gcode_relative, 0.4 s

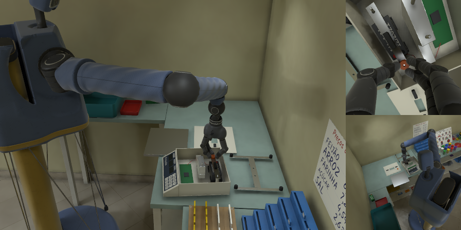R 684 -475 88, 0 0 -100, -55 84 0, 11, tips 0 -18 176, 15 16 177, -15 15 177. Base. Camera -79 -1553 1048, 39 78 -49, 89 -45 -1

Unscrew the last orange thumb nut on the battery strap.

G91 G1 X0.6 Y1.1 Z-0.2 A-0.5 B0.0 C41.3 S0.0
M100 (thumb) 0.0 -1.5 0.6
M100 (index) 0.0 1.2 0.4
M100 (middle) 0.0 1.3 0.6
